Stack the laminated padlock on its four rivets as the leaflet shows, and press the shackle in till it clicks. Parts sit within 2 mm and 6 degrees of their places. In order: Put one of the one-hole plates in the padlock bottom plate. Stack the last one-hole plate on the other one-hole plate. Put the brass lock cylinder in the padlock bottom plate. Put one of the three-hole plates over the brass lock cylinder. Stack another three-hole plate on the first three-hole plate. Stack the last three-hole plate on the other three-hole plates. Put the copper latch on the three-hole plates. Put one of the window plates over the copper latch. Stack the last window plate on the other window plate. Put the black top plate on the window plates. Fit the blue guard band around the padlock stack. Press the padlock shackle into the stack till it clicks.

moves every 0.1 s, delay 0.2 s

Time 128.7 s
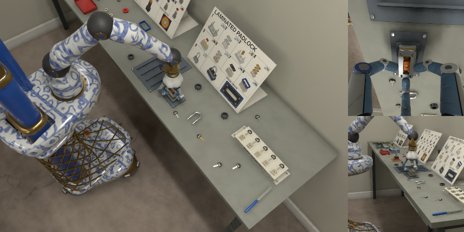C561 R492813453502600495599499513035t500474632i521514632m479512632e430699447

Ri504501501
Ri504501501m498501500
Rm498501500
Ri501500500
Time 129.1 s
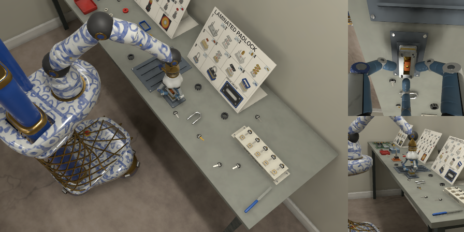C561 R492813453502600495599499513042t500470632i525515632m476514632e430699447

hold
Ri500499500
Rt500500501m499500501
R500497500
R500493500
R500487502
R499483504
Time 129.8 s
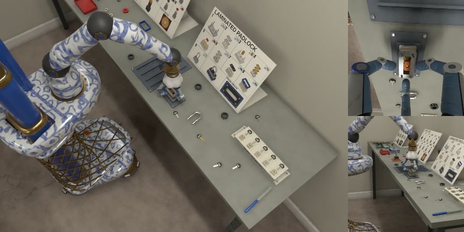C561 R492812453502600495599499513044t500469633i526515632m474515633e429699447

R497485513501501500500i501501500m499501500
R493492527
R489498541
R487500550501501501500
